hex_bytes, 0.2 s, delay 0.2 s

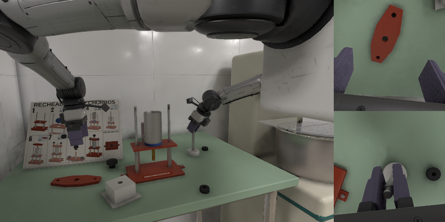R 120 230 910, -42 83 37, 66 0 75, 13. L -309 192 655, 7 100 1, 23 -1 -97, 94. Base. Camera 1174, 0 15 99, 100 1 0

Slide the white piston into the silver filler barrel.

83E7B8762800800800EC57CF809A1F8007C68A5000800800800
